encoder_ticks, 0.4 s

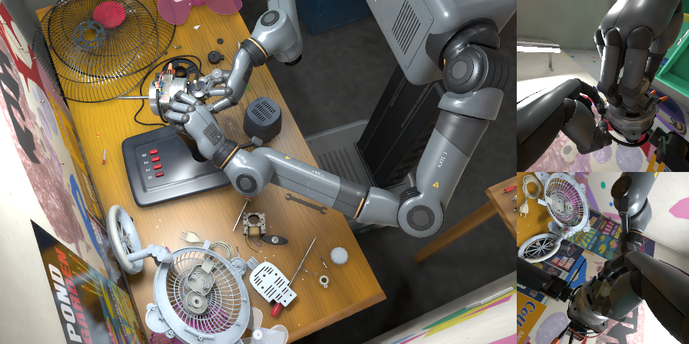R joints 31 35 -56 121 -17 -54 -17, 577 9 407, 94 -21 -28, 21 98 -1, 29, tips 16 24 123, 26 70 125, 6 70 126, -14 43 57. L joints 29 46 -43 98 18 19 22, 647 40 424, 65 -66 -37, -7 44 -90, 3, tips 17 -32 108, 25 -58 107, 6 -44 75, -13 -41 66. Torso joints 770. Base. Camera 676 586 1384, -16 -35 -93, -94 33 4
2398,2447,1416,3428,1855,1432,1853,29,16,24,123,26,70,125,6,70,126,-14,43,57,2379,2570,1553,3165,2254,2267,2293,3,17,-32,108,25,-58,107,6,-44,75,-13,-41,66,770,0,0,2048

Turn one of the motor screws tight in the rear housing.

2395,2451,1416,3437,1855,1429,1852,14,26,80,89,23,37,112,6,37,109,-13,43,57,2387,2563,1554,3172,2252,2246,2294,4,17,-32,108,25,-62,110,6,-44,75,-13,-41,66,770,0,0,2048
